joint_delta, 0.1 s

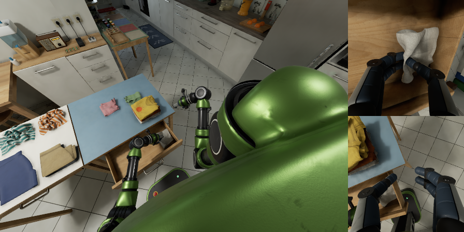R joints 37 -1 122 55 -105 86, 476 -365 946, 43 -2 -90, -29 -95 -12, 38, tips 0 -28 145, 12 27 146, -12 27 146. L joints -33 0 87 56 -59 99, 414 -129 757, 9 -33 -94, -8 -94 33, 0, tips 0 8 142, 12 -9 145, -12 -9 145. Torso joints 628. Base. Camera 89 -41 1620, 43 -30 -85, -58 -82 0

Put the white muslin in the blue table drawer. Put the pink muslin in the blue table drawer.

R500500500500500500501t500500500i500499500m500499500 L512494497476489506501t500494498i500504499m500505498 B500500500
